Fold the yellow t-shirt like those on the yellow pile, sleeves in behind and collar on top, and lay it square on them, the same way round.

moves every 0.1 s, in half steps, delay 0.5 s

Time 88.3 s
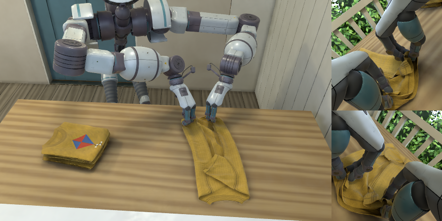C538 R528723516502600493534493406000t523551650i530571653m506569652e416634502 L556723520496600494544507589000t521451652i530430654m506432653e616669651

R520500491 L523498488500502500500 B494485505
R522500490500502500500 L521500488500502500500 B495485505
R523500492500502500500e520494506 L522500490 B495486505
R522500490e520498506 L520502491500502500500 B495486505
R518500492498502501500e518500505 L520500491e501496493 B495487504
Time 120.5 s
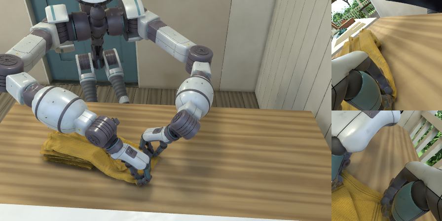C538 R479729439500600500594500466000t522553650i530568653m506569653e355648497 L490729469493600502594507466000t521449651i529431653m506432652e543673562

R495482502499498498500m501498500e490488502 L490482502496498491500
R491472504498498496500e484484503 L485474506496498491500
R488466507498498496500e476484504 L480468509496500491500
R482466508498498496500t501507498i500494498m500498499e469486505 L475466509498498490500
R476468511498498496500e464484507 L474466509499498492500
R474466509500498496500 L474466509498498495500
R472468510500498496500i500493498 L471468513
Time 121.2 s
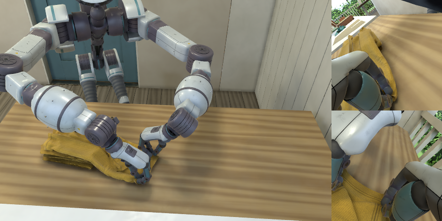C538 R478727439500600500594500467000t522554650i529567653m506568653e354647497 L489727469497600501594503467000t521449651i529431653m506432652e543671563

R471476513500498496500m500498499 L471474513498498496500
R472472510498500495500 L469472509500498496500
R470472511498498496500t502508497 L468472512500498496500
R468472512500498496500m500498500 L467472515
R471472513500498496500e462490513 L469472514498498496500e503478501
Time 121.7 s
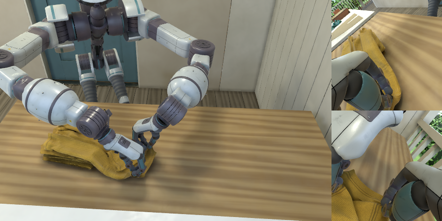C538 R474718441504600498595495468000t521554650i529568653m506567653e346643499 L483718472505600498595495468000t521449651i529431653m506432652e545665563

R471474513498498496500t500493503i500503501m500503502 L468474512498498496500e499476498
R473478512498498496500t500497503i500499501m500500502 L470476511498498496500
R475480509m500499501 L474480509
R481488506501498497500t500502501i500497501 L482488508
R491492504t500503499i500498500 L489494505
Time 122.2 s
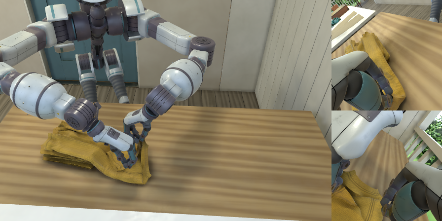C538 R466711444508600497595491470000t521554650i530567653m506566652e335642501 L475711475508600498595491470000t521449651i529431653m506432652e545661563

R495498502t501510497i500494498m500497499 L495496502502498499500
R498498501t502513495i500491496m500496498
Rt501509497i500494498m500497499 L500498500500500500500
Rt501503499i500498499m500500501
hold
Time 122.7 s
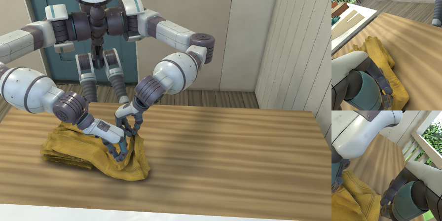C538 R459705447512599496595488471000t521550654i530567655m506565654e326640504 L468705478511599496595488471000t521449651i529431653m506432652e544657563

Rt500502499i500498499
Rm500499499
hold
hold
R504500498t501500500i500501500m500503501 L502502499
R507500497t500488501i500511501m500514502 L505504498
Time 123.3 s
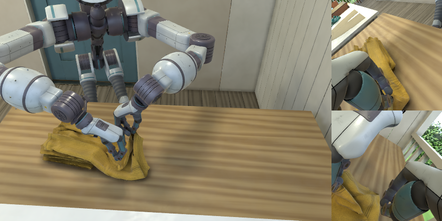C538 R459705447512599497595488472000t521552653i530567655m506564655e325640504 L468705478511599497595488472000t521449651i529431653m506432652e544657562

R513500494501500502500t500476501i500520501m500521502 L509508496501500502500
R520502491502500504500t500473500i500523500m500522500 L515510495
R527502488502502504500m500515499 L521516493501502502500
R533504485500502504500i500508499m500510499 L526520491502502504500
R537504484501502506500 L527522488502502504500
R537508484501500506500 L527522488502502504500
R535508485501502506500 L528524490
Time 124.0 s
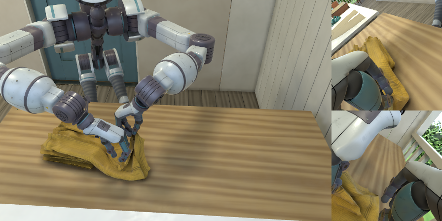C538 R460705446511599497595489472024t521536654i530581655m506580656e327640504 L469706478511599497595489472000t521449651i529431653m506432652e544658563

R533510485501502506500e549492492 L528526490499502503500
R532510488502502505500e547494492 L527524488500502504500
R530512489502502505500e545496493 L528524490
R527516488501502506500 L526528491502502504500e500512500
R529512487 L526526489502502504500
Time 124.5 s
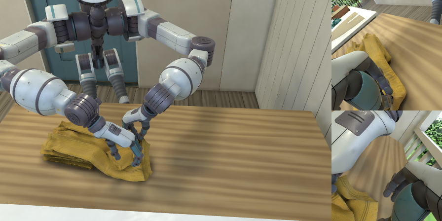C538 R469706443506600498595494471050t521523653i530593654m506593655e338640501 L476711475508600498595492470000t521449651i529431653m506432652e544661563

R526516491499502503500 L526526489502500504500
R523522492 L525528491502500504500
R521526493500502500500 L525526491501502506500
R518528492500502500500 L523526492502502510500
R513526494500502500500 L519524494504502509500
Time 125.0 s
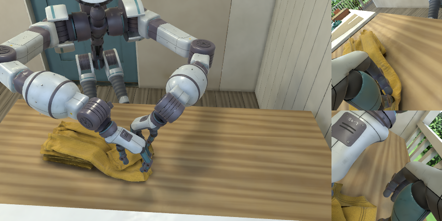C538 R477709439501600500595499469050t521523653i530593654m506593655e350639499 L483718472504600499595496468000t521449651i529431653m506432652e545665563

R511520495 L515520495504500509500
R507514497 L509512496502500505500
R504508500 L505508498502500504500
R501504502500502500500 L502502499
hold
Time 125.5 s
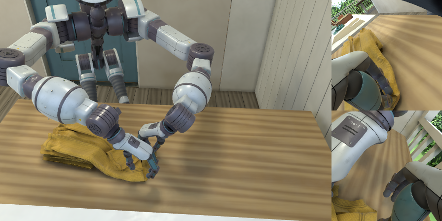C538 R482716438500600500595500467050t521523653i530593654m506593655e358642498 L489725470497600501594503467000t521449651i529431653m506432652e544670563

R500500500
hold
Rt500503500i500499500m500498500
R499502503m500499500
R496506506500498500500t501508499i499496499m500497499
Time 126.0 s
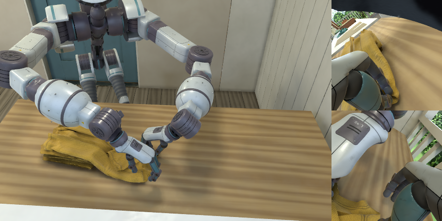C538 R484719437500600500594500466050t521523653i530593654m506593655e360644497 L490727470493600503594507467000t521449651i529431653m506432652e543673562

R493512510t500501500i500498500m500499500
R490516513500498500500t500504500i500498500m500498500
R490518517500496500500t500497501i500501501m500500501e487498501
R492520517
R494520511500496500500
R493524510500496500500t500499500
R495520504
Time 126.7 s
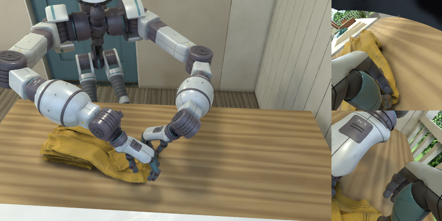C538 R483720438500600500594500467042t522528652i530590654m506591654e359645497 L490727470494600503594507467000t521449651i529431653m506432652e543673562

R496518502
R498516501
R499516503
R499514503
R498510501
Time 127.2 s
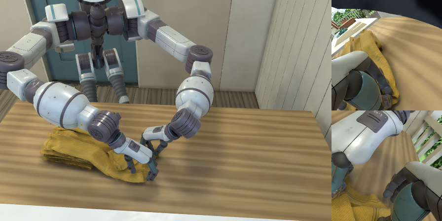C538 R481725442500600500595500470045t522526653i530591655m506591655e356646497 L490727470494600503594507467000t521449651i529431653m506432652e542673563

hold
hold
hold
R498506501t500501500i500498500m500498499
R496506502t501507499i500494499m500496499
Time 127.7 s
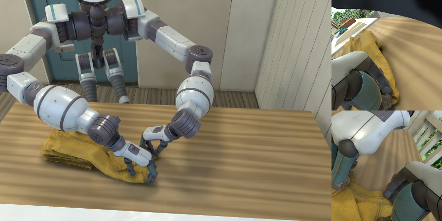C538 R480729442500600500596500470044t521526653i530591655m506591655e355648497 L490727470494600503594507467000t521449651i529431653m506432652e543673563

R494506501t501513498i500491498m500495498
R494506501t502516497i500490498m500494499
R496506500t501513497i500492498m500495499
R496504502t501509498i500494499m500495499
R496504502t500506499i500496500m500496500
R495502502i500496500m500496500
R495502502t500505500i500496500m500496500
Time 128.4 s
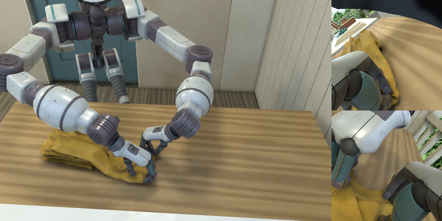C538 R479729443500600500596500470034t521532652i530585654m506587654e355648497 L490727470494600503594507467000t521449651i529431653m506432652e542673563

R495504502t500505499i500496499m500496499
R496504500t501505499i500496499m500496499
R494504501t501505499i500495499m500496500
hold
R494504501t501505499m500497500
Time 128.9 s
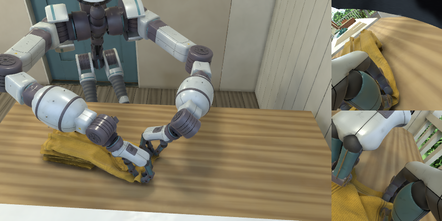C538 R478729443500600500596500470013t522545650i530576653m506580653e353648497 L490727470494600503594507467000t521449651i529431653m506432652e543673563

R494504501i500495499m500497500
R494504501t501505499
R495504502t500506499i500494499m500497500e500492500
R495504502i499494498m500497499
R495506502t501507498i499493498m500496499
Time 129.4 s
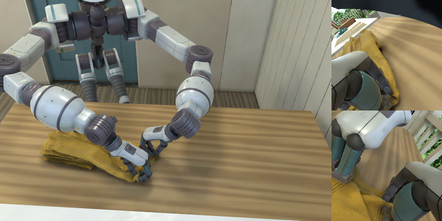C538 R477729443500600500596500470005t522549650i530573653m506575653e352648497 L490727470494600503594507467000t521449651i529431653m506432652e543673563

R494506501i500492498m500496499
hold
Rt501508498i500492498m500496499
hold
hold
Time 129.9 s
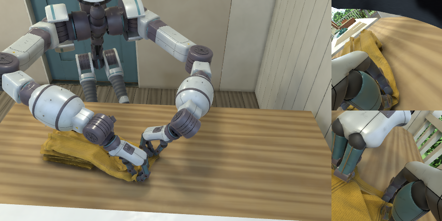C538 R476729444500600500596500470003t522549651i530572653m506574653e351647498 L490727470494600503594507467000t521449651i529431653m506432652e542673563

Rt501509497i499491497m500496499
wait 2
R498504501i500491497 L497500499
R497502499 L496498500
R498496496t501510497m501496498 L494492501499500498500
R498490496499500498500 L491488504498500496500
R497482497 L487484506498500495500
R495474498499500498500m500496499 L482480508498498495500
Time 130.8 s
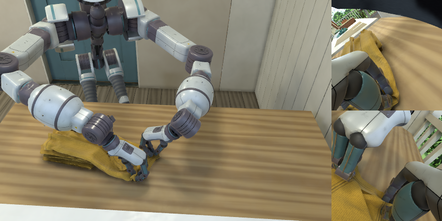C538 R475729444500600500596500470002t522549651i529572654m505572654e350647498 L490727470494600503594507467000t521449651i529431653m506432652e542673563

R492468497499500498500i500491497 L475474509497498493500e510476502
R488466499498500496500e480484504 L472472510497498493500
R483464501498498496500 L466466513499498492500
R480458504500498496500 L463462514499498494500
R475460507500498496500i499491497 L460462518498498495500
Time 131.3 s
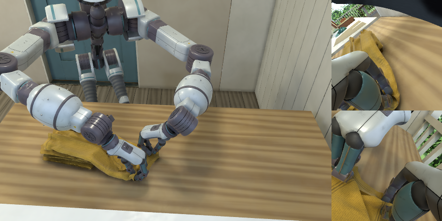C538 R475727443501600500596499470001t522549651i530571654m506571653e349647498 L488725470496600502594505467000t521449651i529431653m506432652e543672563

R473464508499498494500 L460464518498498495500
R472464510498498495500 L460464518499498494500
R471464513498498495500t501511496e457486512 L459464516499498494500e497470497
R467466515499498494500e457488512 L458466519498496495500
R466466517499498494500e453490517 L457466521498496495500
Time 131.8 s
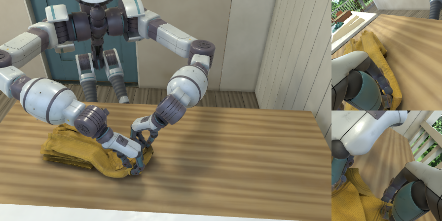C538 R471718443504600499596496471001t522549651i530571654m506570654e343643499 L481717473503600500595497469000t521449651i529431653m506432652e545666563

R462470519499498494500e450496516 L457468521499496494500
R462462517499498494500 L453462518499498494500
R455476522500498496500 L451474524500498496500
R457464517499498494500 L453462518498498496500
R453468523500498496500 L451468524498496496500e488468492
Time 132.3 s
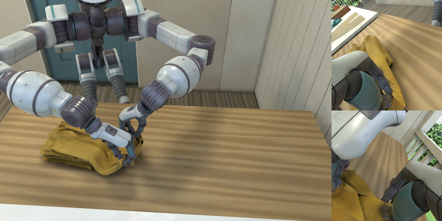C538 R464708446509600497596490473001t522549651i529571654m506570654e332641502 L471707477509600498595491471000t521449651i529431653m506432652e545659563

R451470524500498496500 L450470524498496495500
R449476523499498494500 L447474523499498494500
R447486519499498494500 L446484522500498496500
R446490515499498494500 L444488516500498496500
R446492517500498496500e445508533 L444492516499498494500
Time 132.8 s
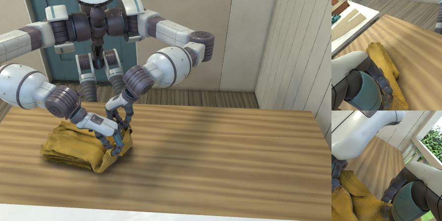C538 R454700451515599496596485475001t522549651i529571654m506570654e318640507 L459699483514599497595486474000t521449651i529431653m506432652e543653562

R446494517500498496500 L444494516
R450494516498498496500 L447494515498498496500e472482482
R455498511498498496500 L455496511498498496500e476478486
R462498508500500496500 L460496509498500496500e476480486
R468500507501500497500 L466500508499500498500e478494486
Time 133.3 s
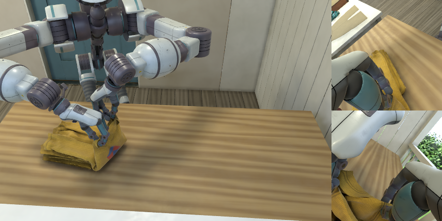C538 R441694456520598495595479476001t522549651i529571654m506570654e303642514 L446693489519598496595481477000t521449651i529431653m506432652e538647559

R475500507501498497500 L476500506499500498500
R484498503 L484498503
R490502502 L490500502
hold
L500500500
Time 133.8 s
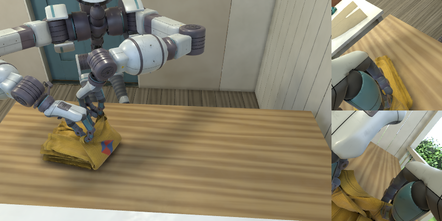C538 R429693460524597494594475478001t522549651i529571654m506570654e292645522 L433691492523597495594476478000t521449651i529431653m506432652e532642554

R500498500
hold
hold
hold
R497500499 L498500501499498498500
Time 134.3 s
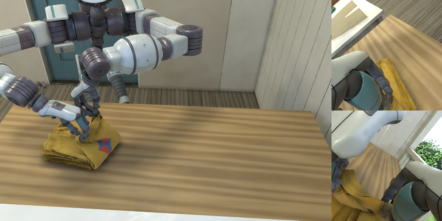C538 R425693461525597495594474478001t522549651i529571654m506570654e288646525 L429691493524597495594475478000t521449651i529431653m506432652e529642553

R494500501 L495502502
R488502503499500498500 L486502504501500497500
R484502507498500496500 L480502504500500496500
R475502509498500496500 L473502508
R470504511498500496500 L467504510498500495500
R465506511498500496500 L464506512498500495500e472484486
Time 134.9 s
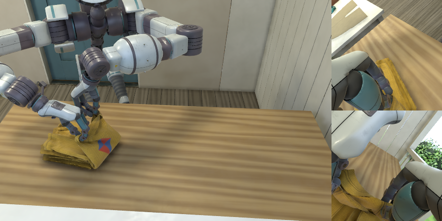C538 R424693460525597495594474478001t522549651i529571654m506570654e288646525 L428691493525597495594474479000t521449651i529431653m506432652e529642553

R465510511500498496500 L461508511499500494500
R465510509500498496500e474510525 L459510511499498494500
R464512507500498496500e475508527 L460512509498498495500
R464510507500500496500 L462512508498500495500
R466512508500500496500 L465512509499500494500
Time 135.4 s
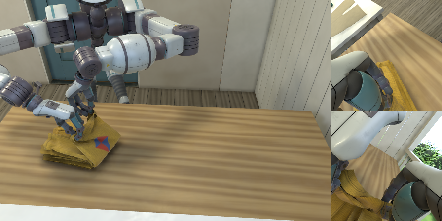C538 R419694462528596493593471478001t522549651i529571654m506570654e283649529 L422692495529596494593471479000t521449651i529431653m506432652e525641550

R466516506498500496500 L465516509499500492500
R467514506498498495500 L465516505497500493500
R467514506 L463516505498500495500
R467518506500500496500 L466520506499500494500
R469522503500500496500 L467522506499500494500e464492488
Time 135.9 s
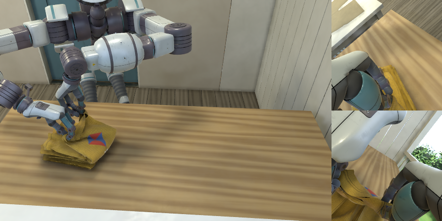C538 R410696465532595493592467479001t522550651i529571654m506570654e276652536 L413695497534594493592465480000t521449651i529431653m506432652e517637547

R469524503500500496500 L469524503499500494500e461494487
R472522501498500496500 L469524503498500495500
R474522501498500496500 L472524501498500495500
R480518500500500496500 L478518501498500495500
R485514500 L485516500
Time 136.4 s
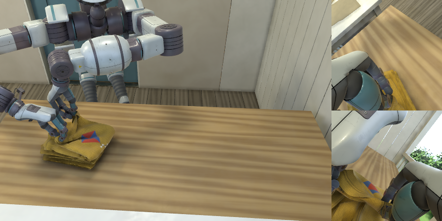C538 R402700466536593492591463480001t522550651i529571654m506570654e270655543 L404699499540591492589459481000t521449651i529431653m506432652e508637542

R489510500499500498500 L490510502499500498500
R494506501 L494506501
hold
L498502501
hold
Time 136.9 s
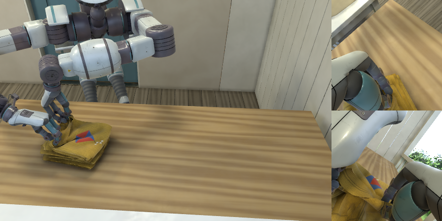C538 R395706466539592492590460481001t522550651i529571654m506570654e266659548 L397705500545589491587454481000t521449651i529431653m506432652e499636539

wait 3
R497502499 L498500501
R496502500 L496500502
R494502501 L495502502
R495502502 L494502501
R495502502t501510497i500491497 L492502501
R494502501t501502499i500498499m500502500e497492503 L492502501t501500499i500501499m500494501
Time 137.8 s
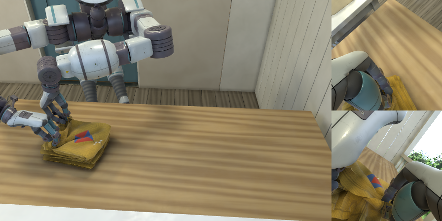C538 R394707467540591491589459481001t522550651i529571654m506570654e265659549 L396706500545589491587454481000t521449651i529431653m506432652e497637539

R494500501t500486502i500511501m500513501 L493500503t500515502i501488501m500484502
R494498501t499476502i500519501m500515501 L495500502t500526502i501479501m500480502
R495498502t499476501i500519500m500517500 L495500502t500524502i500479501m500483501
R495498502t500486500i500511500m500511500 L494498501m500490501
R494496501 L494496501i500496500
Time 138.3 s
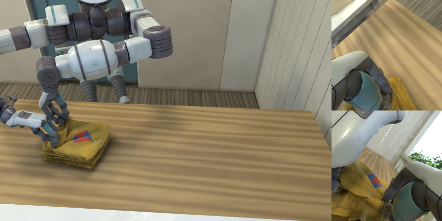C538 R393707467540591491589459481001t522550651i529571654m506570654e265660550 L395707500545589491587454481000t521449651i529431653m506432652e496637538

R494496501 L494496501m500498500
R494496501 L495496502
R495496502 L496494502
R496494502 L496494500
R496494500 L496494500
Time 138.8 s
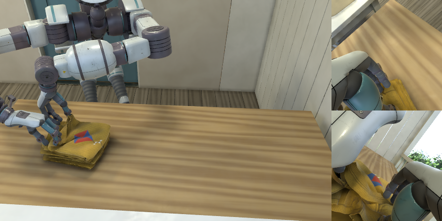C538 R391707467540591491589459481044t521525653i530591654m506590654e264659551 L393707501545589491587454481044t521474653i530409654m506410654e495637538

R497496499
R498496501 L500496500
L500498500
hold
hold
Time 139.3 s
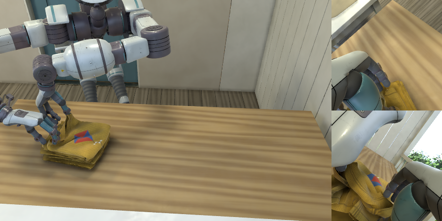C538 R390706467540591491589459481047t522524653i530592655m506592654e263658552 L391705501545589491587454481047t521476653i530408654m506408654e494636538

R502500499501500502500 L498500501
R504498498501500506500 L496500500
R508494499503500512500 L492500501
R513492499504500518500 L488502503
R517492499505500522500 L483502505501500502500e486494498
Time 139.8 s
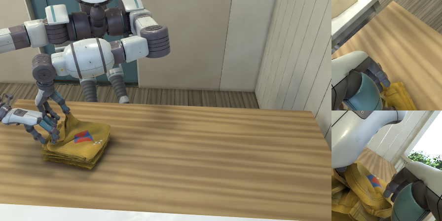C538 R389705468540591491589459481047t522524653i530592655m506592654e263658553 L391705501545589491587454481047t521476653i530408654m506408654e493636538

R519492498506500524500 L478502505e486496498
R519492498507500525500 L478500505
R517496499505500526500 L478502505501500502500
R517496499505500526500 L477498503
R513500501506500528500 L476500506500500504500
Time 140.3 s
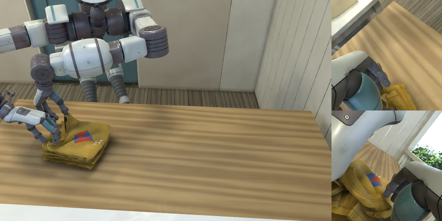C538 R391704467531595493593469480047t522524653i530592655m506592654e265657550 L389705501545589491587454481047t521476653i530408654m506408654e492636538

R513500499506500528500 L478500505
R500500500500500500500 L500500500500500500500
hold
hold
hold
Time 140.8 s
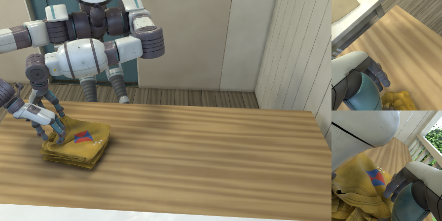C538 R394703467508600499597491479047t522524653i530592655m506592654e272652540 L383705503544589491587455481047t521476653i530408654m506408654e488636537

hold
hold
hold
hold
Re502486499 L502496505501500502500
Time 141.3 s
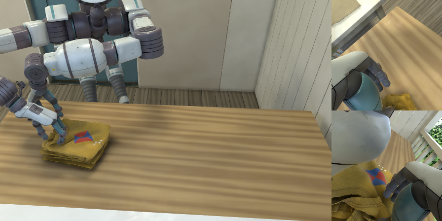C538 R394703467506600499598494479047t522524653i530592655m506592654e274651538 L382705503543590491588456481047t521476653i530408654m506408654e487637536

R502500499501500502500 L506494513500500504500
R504500500501500506500 L509488525501500508500
R503506503501500508500 L513486538503500512500
R504502500501500508500 L518478545503500516500
R505502502502500510500 L523478551504500518500e570506519
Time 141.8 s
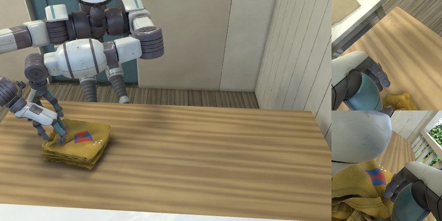C538 R394703467506600499598494479047t522524653i530592655m506592654e274651538 L382705503543590491588456481047t521476653i530408654m506408654e487637536

R505502502502500510500 L524478555504500518500
R505502502502500510500 L526480554504500514500
R504504500503500512500 L526482554503500512500
R505504502503500512500 L527482551505500511500
R505504502502500510500 L530484552506500513500e557508525
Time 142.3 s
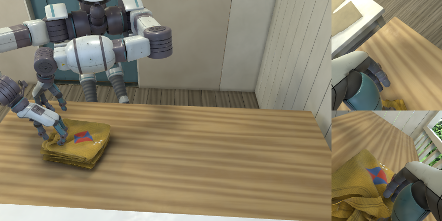C538 R395704467500600500598500479047t522524653i530592655m506592654e276649536 L385701512534594493592465481047t521476653i530408654m506408654e496637539

R505502502502500510500e513496485 L530486552506500513500
R505500502502500510500 L528488549503500512500
R503504503502500510500 L525492541503500507500
R502500499501500506500 L518492527502500505500
R500502500 L510496517502500504500
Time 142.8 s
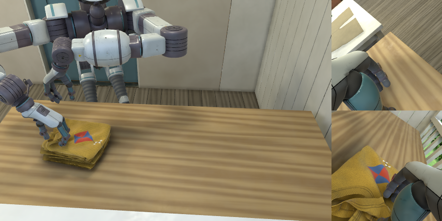C538 R395705468491600502597510479047t522524653i530592655m506592654e280646532 L391696526522597495595477480047t521476653i530408654m506408654e513639544

L504500509
hold
hold
hold
R498500501
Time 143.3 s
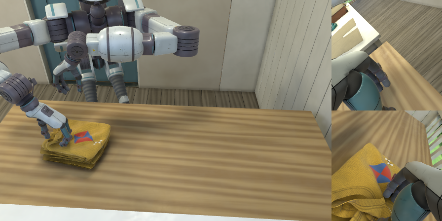C538 R396705469483599504596517479047t522524653i530592655m506592654e283645529 L397693536514599497597486479047t521476653i530408654m506408654e525642550

R495500502
R488500503
R485500505
R478502505
R473502508
R468502507
